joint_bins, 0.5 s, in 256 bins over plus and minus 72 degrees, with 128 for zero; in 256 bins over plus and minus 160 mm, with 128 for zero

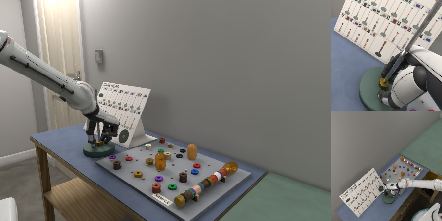R joints -21 -2 127 37 23 -40, 518 279 51, -6 25 -97, 91 41 5, 38, tips 19 36 176, 33 96 178, 9 95 177, -14 57 94, -30 55 84. Torso joints 328. Base. Camera 220 -689 429, 54 80 -24, 83 -56 0

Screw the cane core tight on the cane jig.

141 148 104 126 184 51 37 131 135 127 128 125 128 128 125 127 128 128 127 128 128 125 128 128 128 128
